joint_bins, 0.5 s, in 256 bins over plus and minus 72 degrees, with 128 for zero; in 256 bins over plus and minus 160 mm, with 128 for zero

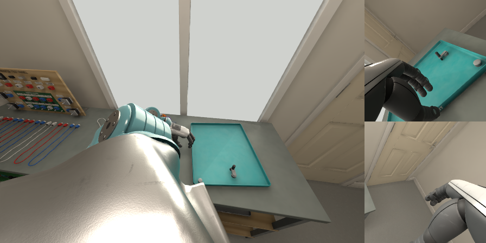R joints 120 26 -61 98 80 -114 66, 459 -111 506, 0 0 -100, 100 0 0, 96, tips 15 -12 123, 21 106 124, 4 106 125. L joints -42 16 59 131 87 -70 -51, 223 424 98, 20 -8 -98, -91 36 -22, 29, tips 15 -24 125, 24 -68 125, 7 -69 126. Torso joints 315. Base. Head 71 42. Camera 92 79 578, 24 71 -66, 95 -32 0

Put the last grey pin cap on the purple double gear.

128 128 128 128 128 128 128 255 128 128 128 128 128 128 128 128 128 137 130 91 137 122 128 113 78 128 128 128 128 128 128 128 128 128 128 128 128 128 128 128
